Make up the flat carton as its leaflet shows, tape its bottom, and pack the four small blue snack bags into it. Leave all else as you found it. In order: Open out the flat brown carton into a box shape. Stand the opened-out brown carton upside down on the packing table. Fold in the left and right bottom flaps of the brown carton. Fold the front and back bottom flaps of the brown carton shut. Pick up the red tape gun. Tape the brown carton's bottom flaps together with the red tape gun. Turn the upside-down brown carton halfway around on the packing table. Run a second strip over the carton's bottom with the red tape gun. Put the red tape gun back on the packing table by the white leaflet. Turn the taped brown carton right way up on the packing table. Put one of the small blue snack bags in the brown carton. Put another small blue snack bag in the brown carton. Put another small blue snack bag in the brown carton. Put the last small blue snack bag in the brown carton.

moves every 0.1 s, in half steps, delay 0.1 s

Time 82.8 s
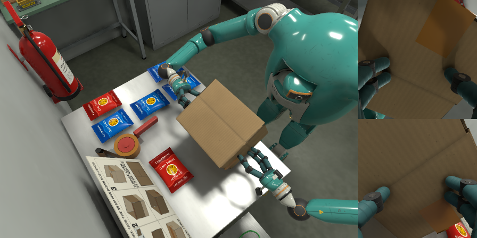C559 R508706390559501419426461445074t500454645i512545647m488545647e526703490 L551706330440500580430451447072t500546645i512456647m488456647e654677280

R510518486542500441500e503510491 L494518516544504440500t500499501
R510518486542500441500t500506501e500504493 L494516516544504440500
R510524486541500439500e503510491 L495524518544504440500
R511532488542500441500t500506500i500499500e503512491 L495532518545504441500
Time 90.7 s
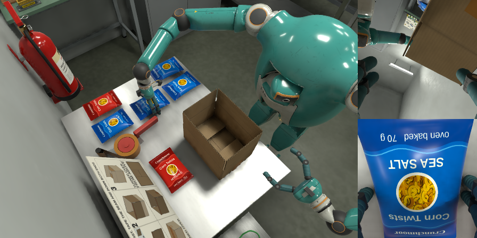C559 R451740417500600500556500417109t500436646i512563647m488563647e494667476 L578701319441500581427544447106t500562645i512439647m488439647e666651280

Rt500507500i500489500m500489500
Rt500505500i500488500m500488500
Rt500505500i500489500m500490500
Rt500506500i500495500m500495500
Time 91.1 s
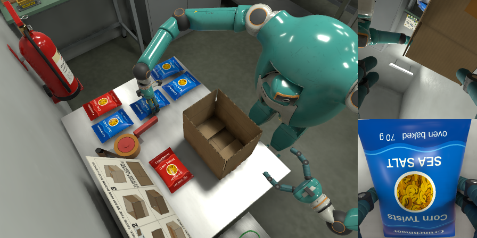C559 R451740417500600500556500417089t500444646i512550647m488550647e494667476 L578701319441500581427544447106t500562645i512439647m488439647e666651280

Rt500508500i500496500m500496500
Rt500499500i500498500m500498500
Rt500501500i500495500m500495500
Ri500495500m500495500
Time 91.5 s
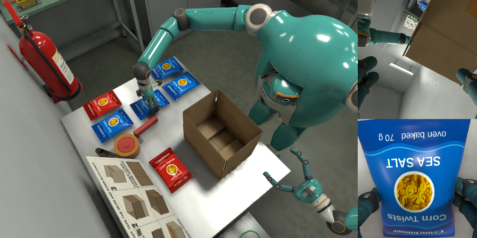C559 R451740417500600500556500417085t500445646i512548647m488548647e494667476 L578701319441500581427544447106t500562645i512439647m488439647e666651280

Rt500503500i500494500m500495500
Rt500504500i500495500m500495500
Rt500504500i500495500m500495500
R500482500t500504500
R500450500t500504500i500495500m500496500
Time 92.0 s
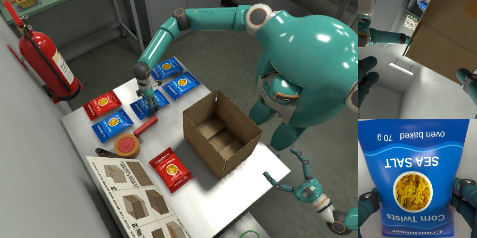C559 R451740417500600500556500417078t500448646i512543646m488543647e494666476 L578701319441500581427544447106t500562645i512439647m488439647e666651280

R502422496e498458508
R512410492m500497500
R521400484501500497500
R533394473502500496500
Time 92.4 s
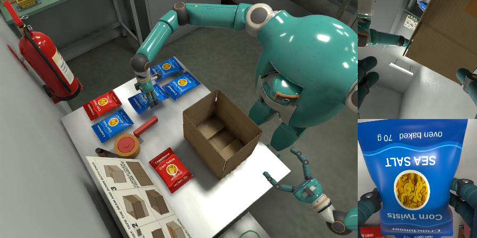C559 R453723416500600500556500417074t500449646i512541647m488541647e494657478 L578701319441500581427543447106t500562645i512439647m488439647e666651280

R538388467504498495500
R543388467
R553398457502500496500
R571414444504500495500e491466458
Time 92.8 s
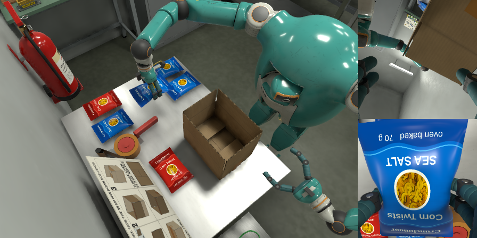C559 R462699409502600502557500418074t500449646i512541647m488541647e493649473 L577701319441500581427544447106t500562645i512439647m488439647e666651280

R583428433504498495500e492464448
R588432430504498495500e496452443
R591440428503500493500e500442438
R596460424503500493500e500458428
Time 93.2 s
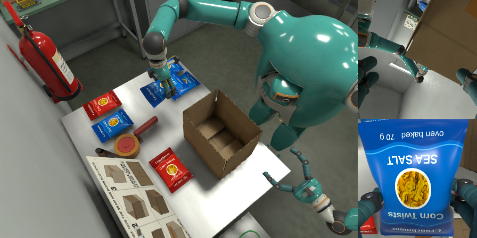C559 R480683395505600504558501418074t500450646i512541647m488541647e492639461 L577700319441500581427543447106t500562645i512439647m488439647e666651280

R598472420503498493500e504466423
R600478419503498493500e508466418
R598488420504500495500e511476416
R597496421504500495500e513490412
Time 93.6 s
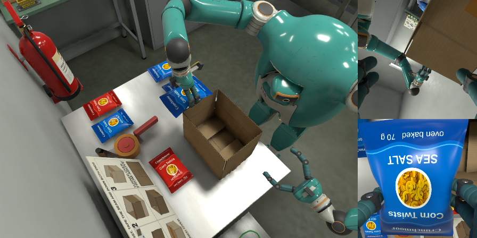C559 R502677377509599507558501419074t500450646i512540647m488541647e493632443 L578701319441500581427544447106t500562645i512439647m488439647e666651280

R593500424501498494500e518494416
R589514431
R586518431501500497500
R586520431502500496500
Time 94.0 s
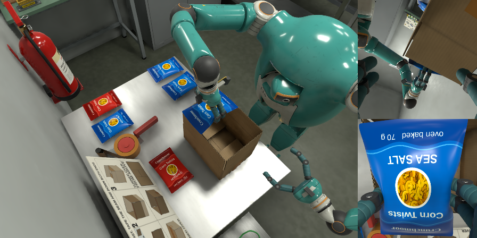C559 R522678361512599509559501419074t500450646i512540647m488541647e498632424 L577701319441500581427543447106t500562645i512439647m488439647e666651280

R572534442
R546560465
R521582484499500498500e499540484
R504594495e493544497
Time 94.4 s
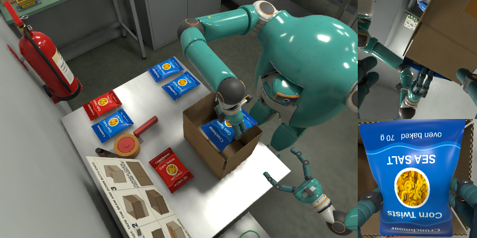C559 R535689351513599511559501419074t500450646i512540647m488541647e502638414 L578701319441500581427544447106t500562645i512439647m488439647e666651280

R500598500e491554501
R501596502497500502500e492562503
R501596502496500505500
R502590499493500507500
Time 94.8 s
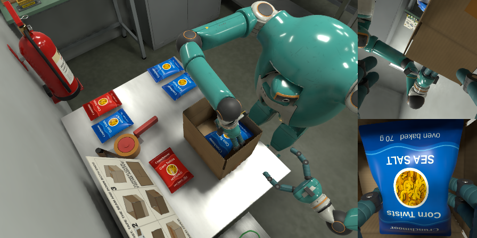C559 R535710350513599510559501419074t500450646i512540647m488540647e500651414 L578701319441500581427544447106t500562645i512439647m488439647e666651280

R500586500493500507500
R500582500493500507500
R501572502494500506500
R501560502496500505500
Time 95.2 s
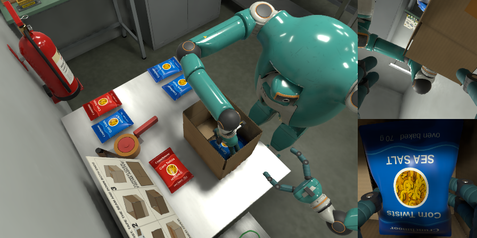C559 R535729350507600505559500419074t500450646i512540647m488540647e501661414 L578701319441500581427544447106t500562645i512439647m488439647e666651280

R500540500
hold
hold
R500500500m500499500
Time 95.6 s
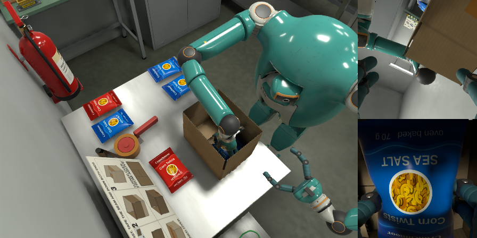C559 R535736350505600504559500419073t500450646i512540647m488540647e501663414 L578701319441500581427544447106t500562645i512439647m488439647e666651280

hold
Rt500501500i500501500m500501500
Rt500496501i500509501m500509501
Rt500490500i500517500m500518500
Rt500490500i500518500m500519500
Rt500491499
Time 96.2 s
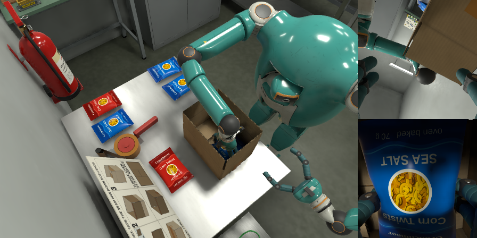C559 R535736351506600504559500419091t500443646i512551647m488551647e501663414 L578701319441500581427544447106t500562645i512439647m488439647e666651280

Rt500496499
Rt500499500
hold
hold
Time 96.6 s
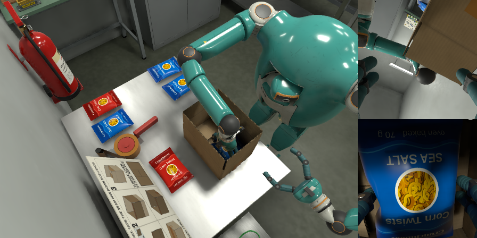C559 R535736350506600504559500419105t500438645i512560647m488560647e501663414 L578701319441500581427544447106t500562645i512439647m488439647e666651280

hold
hold
hold
hold
